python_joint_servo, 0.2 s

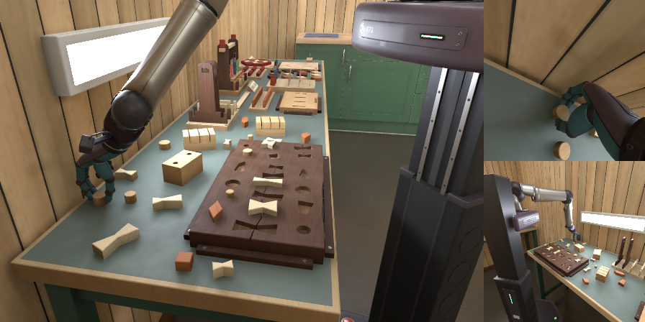R joints 49 94 36 63 54 -30 -77, 612 -315 23, 0 0 -100, 71 -71 0, 28, tips 15 25 124, 24 68 125, 6 69 125, -10 41 58, -21 40 53. Torso joints 958. Base. Camera 583 432 429, -36 -83 -43, -92 40 -1
arm.servo_j([0.847, 1.648, 0.622, 1.099, 0.936, -0.530, -1.346])
arm.gripper.move(0.028)
arm.move_thumb(0.015, 0.025, 0.124)
arm.move_index(0.024, 0.068, 0.125)
arm.move_middle(0.006, 0.069, 0.125)
arm.move_ring(-0.010, 0.041, 0.058)
arm.move_little(-0.021, 0.040, 0.053)
torso.move(0.958)
base.move(0.000, 0.000, 0.000)

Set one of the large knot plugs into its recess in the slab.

arm.servo_j([0.873, 1.602, 0.638, 1.171, 0.915, -0.561, -1.314])
arm.gripper.move(0.013)
arm.move_thumb(0.016, 0.036, 0.121)
arm.move_index(0.023, 0.061, 0.123)
arm.move_middle(0.006, 0.064, 0.123)
arm.move_ring(-0.010, 0.041, 0.057)
arm.move_little(-0.021, 0.040, 0.052)
